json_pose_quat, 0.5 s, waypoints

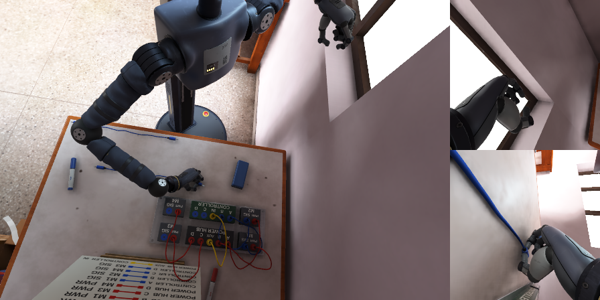R 404 -265 2, 63 35 -70, -49 87 -1, 1, tips 18 35 106, 18 60 108, 7 43 66, -10 40 58, -21 40 53. L 386 213 537, 50 0 -87, -87 0 -50, 12, tips 17 -28 106, 17 -66 108, 6 -43 74, -10 -40 66, -21 -39 60. Base. Camera 553 -450 1044, -19 34 -92, 62 77 16
{"right": {"position": [0.404, -0.265, 0.002], "rotation": [0.377, -0.237, 0.890, 0.097], "gripper": 0.001, "thumb": [0.018, 0.035, 0.106], "index": [0.018, 0.060, 0.108], "middle": [0.007, 0.043, 0.066], "ring": [-0.010, 0.040, 0.058], "little": [-0.021, 0.040, 0.053]}, "left": {"position": [0.386, 0.213, 0.537], "rotation": [0.182, -0.683, 0.683, -0.183], "gripper": 0.012, "thumb": [0.017, -0.028, 0.106], "index": [0.017, -0.066, 0.108], "middle": [0.006, -0.043, 0.074], "ring": [-0.010, -0.040, 0.066], "little": [-0.021, -0.039, 0.060]}, "base": [0.000, 0.000, 0.000]}

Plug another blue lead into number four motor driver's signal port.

{"right": {"position": [0.402, -0.271, 0.043], "rotation": [0.334, -0.175, 0.924, 0.067], "gripper": 0.000, "thumb": [0.018, 0.041, 0.103], "index": [0.020, 0.050, 0.103], "middle": [0.007, 0.044, 0.063], "ring": [-0.010, 0.042, 0.055], "little": [-0.021, 0.041, 0.051]}, "left": {"position": [0.386, 0.212, 0.537], "gripper": 0.011, "thumb": [0.017, -0.028, 0.105]}}
